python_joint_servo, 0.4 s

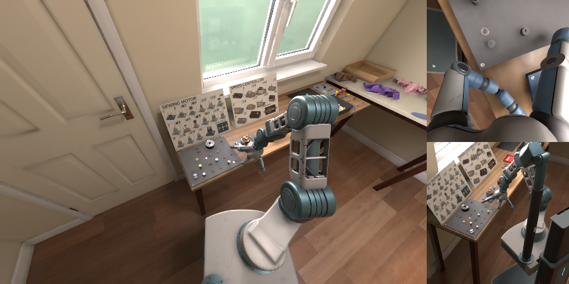R joints 51 -54 34 124 -9 15 44, 511 -58 730, 11 16 -98, 79 -61 -1, 5, tips 0 -12 127, 124 0 139, 0 12 127, -116 0 145. Torso joints 528. Base. Head -1 50. Camera 17 162 1495, 64 -1 -77, -1 -100 0
arm.servo_j([0.888, -0.947, 0.590, 2.160, -0.156, 0.264, 0.763])
arm.gripper.move(0.005)
arm.move_thumb(0.000, -0.012, 0.127)
arm.move_index(0.124, 0.000, 0.139)
arm.move_middle(0.000, 0.012, 0.127)
arm.move_ring(-0.116, 0.000, 0.145)
torso.move(0.528)
base.move(0.000, 0.000, 0.000)
head.move(-0.011, 0.874)

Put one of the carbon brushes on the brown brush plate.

arm.servo_j([0.920, -0.945, 0.533, 2.187, -0.204, 0.262, 0.748])
arm.gripper.move(0.000)
arm.move_thumb(0.000, -0.011, 0.125)
arm.move_index(0.124, 0.000, 0.138)
arm.move_middle(0.000, 0.009, 0.125)
arm.move_ring(-0.116, 0.000, 0.144)
